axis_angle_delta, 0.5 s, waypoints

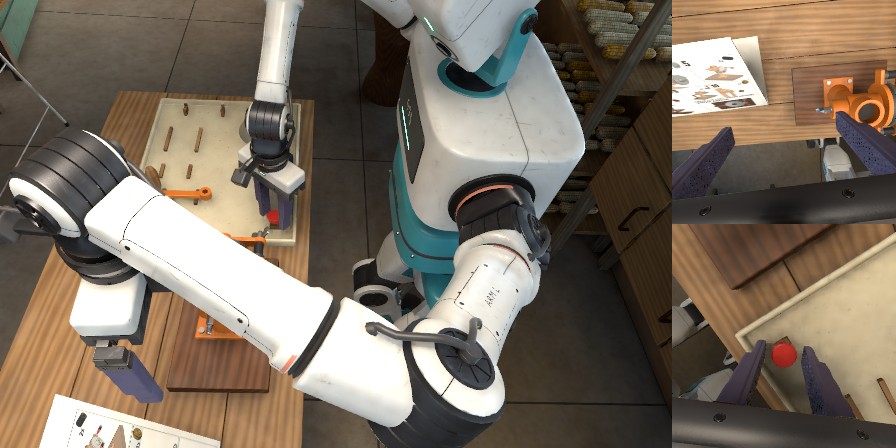R 371 -29 40, -1 0 -100, 76 -65 0, 46. L 470 350 311, 0 0 -100, 4 -100 0, 128. Base. Camera 305 577 835, -6 -59 -80, -100 2 6

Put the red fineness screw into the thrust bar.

right position: 0.0 0.0 0.0; rotation: 0.18 -0.97 0.16 0.4; gripper: 0.6
left position: 0.0 0.0 0.0
